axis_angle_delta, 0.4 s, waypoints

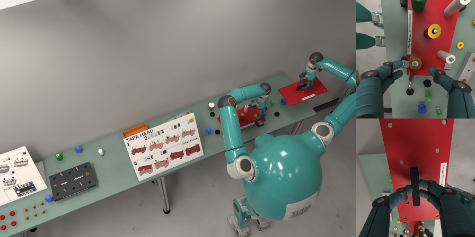R 416 -432 1063, 0 0 -100, -100 0 0, 9, tips 0 -14 145, 12 12 146, -12 12 146. L 403 -112 973, 2 1 -100, 100 1 2, 53, tips 0 36 146, 12 -34 147, -12 -34 146. Base. Camera -486 714 2639, 52 -18 -83, -38 -92 -4

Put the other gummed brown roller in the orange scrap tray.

right position: 0.0 0.0 0.2; rotation: -0.17 0.98 -0.04 0.1; gripper: 0.0; thumb: 0.0 3.8 -2.7; index: 0.0 -3.4 -2.2; middle: 0.0 -3.2 -1.9
left position: 0.0 -0.1 -3.6; rotation: -0.80 0.32 -0.51 0.1; gripper: 3.8; thumb: 0.0 -0.9 0.0; index: 0.0 0.8 0.0; middle: 0.0 0.8 0.0
base: 0.0 0.0 0.0
